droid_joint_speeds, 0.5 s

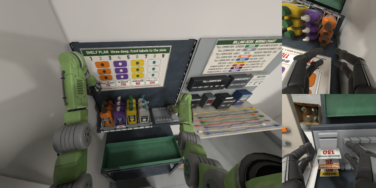R joints 21 30 15 59 144 116 31, 622 -387 965, 16 0 -99, 0 100 0, 90, tips 18 -53 147, 18 53 147, -18 52 147, -18 -53 147. L joints 5 24 79 31 119 150 40, 639 248 1294, 36 3 -93, -27 96 -7, 29, tips 19 23 147, 18 -23 147, -18 -23 147, -18 23 147. Torso joints 835. Base. Camera 120 -10 1691, 75 -8 -65, -11 -99 0

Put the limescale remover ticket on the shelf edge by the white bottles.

[0.00, 0.01, 0.00, -0.01, 0.00, 0.00, -0.02, 0.46, 0.000, 0.026, 0.000, 0.000, -0.022, 0.000, 0.000, -0.024, 0.000, 0.000, 0.025, 0.000, 0.00, 0.00, 0.00, 0.00, 0.00, 0.00, 0.00, 0.77, 0.000, 0.000, 0.000, 0.000, 0.000, 0.000, 0.000, 0.000, 0.000, 0.000, 0.000, 0.000, 0.000, 0.000, 0.000, 0.000]
